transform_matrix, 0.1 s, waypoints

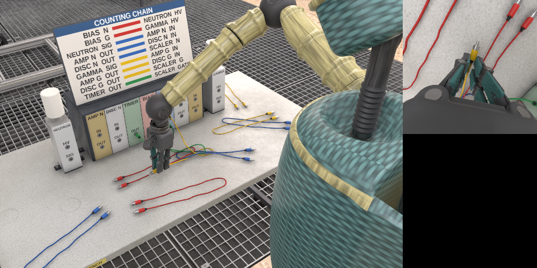R 688 48 55, 0 8 -100, 100 3 1, 12. Camera -209 644 961, 61 -53 -59, -67 -74 -3
matrix: -0.030 1.000 0.005 0.688 0.997 0.030 0.075 0.048 0.075 0.007 -0.997 0.055; gripper: 0.012

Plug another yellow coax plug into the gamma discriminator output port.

matrix: 0.109 0.994 0.012 0.692 0.991 -0.109 0.073 0.028 0.074 0.004 -0.997 0.078; gripper: 0.007
